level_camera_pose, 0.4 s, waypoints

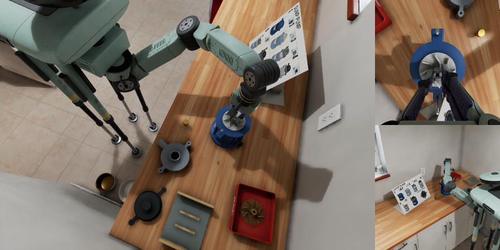R 202 622 315, 0 100 0, -70 0 71, 16. Base. Camera 798, 2 91 41, 100 -2 0
R551655329500600500430500571016 B500500500

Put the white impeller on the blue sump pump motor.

R551655329500600500430500571035
